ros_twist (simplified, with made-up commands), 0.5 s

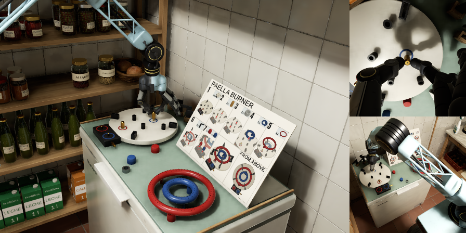R 818 255 945, 11 6 -99, 85 -53 6, 11, tips 0 -19 176, 30 106 171, 0 15 178, -30 105 171. Base. Camera 119 -906 1623, 51 73 -46, 83 -55 5

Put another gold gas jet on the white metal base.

twist: {linear: {x: -0.001, y: -0.001, z: -0.021}, angular: {x: 0.00, y: 0.00, z: 0.00}}
gripper: {position: 0.000}
thumb: {thumb_x: 0.000, thumb_y: 0.000, thumb_z: 0.000}
index: {index_x: 0.000, index_y: 0.000, index_z: 0.000}
middle: {middle_x: 0.000, middle_y: 0.000, middle_z: 0.000}
ring: {ring_x: 0.000, ring_y: 0.000, ring_z: 0.000}
cmd_vel: {linear: {x: 0.000, y: 0.000}, angular: {z: 0.000}}
